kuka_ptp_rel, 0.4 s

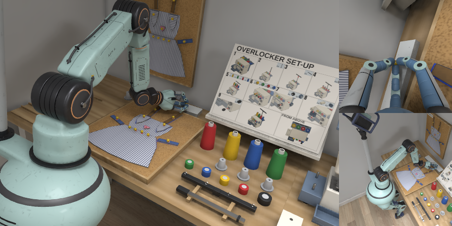R joints -6 50 110 -141 62 -8, 616 -65 26, 82 -46 -34, -30 16 -94, 6, tips 0 -10 146, 10 5 146, -9 6 146. Torso joints 262. Base. Camera -525 -574 668, 78 40 -49, 50 -86 9

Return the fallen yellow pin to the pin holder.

PTP_REL {A1 0.01, A2 0.45, A3 -0.24, A4 -0.08, A5 0.15, A6 0.15}
GRIP(0.0)
